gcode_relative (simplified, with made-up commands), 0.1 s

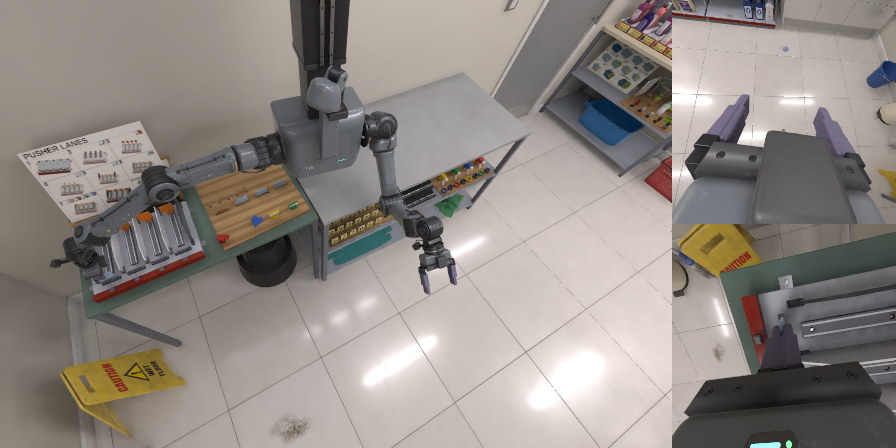R 185 -955 931, 4 -24 -97, -99 -15 0, 3. L 675 220 1087, 78 0 -62, 0 -100 0, 94. Base. Camera 853 -270 2075, -46 20 -87, 33 94 4

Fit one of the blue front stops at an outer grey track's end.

T1 G91 G1 X0.0 Y-0.1 Z-0.3 A0.0 B0.0 C0.0 S0.0
